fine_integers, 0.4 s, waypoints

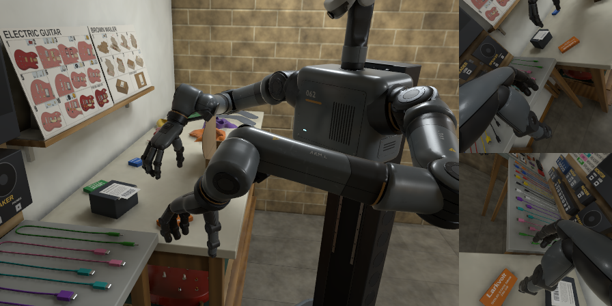R 496 -271 1051, 0 0 -100, 97 26 0, 78, tips 16 0 123, 28 94 125, 6 94 124, -17 94 121. L 608 87 1055, 1 -1 -100, -22 98 -1, 73, tips 17 -2 124, 28 -91 124, 6 -91 124, -17 -92 121. Base. Camera 889 583 1465, -55 -75 -37, -81 58 2
49553,-27057,105122,-19144,-24877,61,7766,1646,-27,12337,2788,9393,12477,560,9385,12419,-1684,9427,12087,60847,8682,105542,-3483,31149,-113,7261,1668,-188,12381,2761,-9090,12432,560,-9109,12442,-1660,-9158,12076,0,0,0

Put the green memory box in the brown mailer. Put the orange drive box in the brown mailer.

52272,-30790,105123,-20808,-23458,-243,7230,1646,373,12337,2788,9194,12477,560,9285,12419,-1684,8927,12087,59187,4763,104231,-3346,31172,-110,8396,1668,612,12381,2861,-9890,12432,560,-9909,12442,-1760,-9958,12076,4,0,3
